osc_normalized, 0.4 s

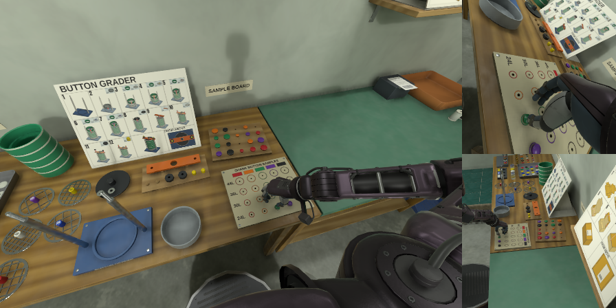R 311 -240 30, -1 -1 -100, 81 58 -1, 24, tips 11 21 103, 20 57 105, 6 57 105, -8 33 56, -18 33 49. Base. Head -20 51. Camera 118 -27 583, 59 -22 -78, -34 -94 0

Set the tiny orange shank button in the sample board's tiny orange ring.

[-0.006, 0.008, 0.079, -0.003, 0.004, -0.003, 0.46, -0.002, 0.002, 0.006, 0.000, 0.000, 0.000, 0.000, 0.000, 0.000, 0.000, 0.000, 0.000, -0.003, 0.000, 0.008, 0.000, 0.000, 0.000, 0.000, 0.000]
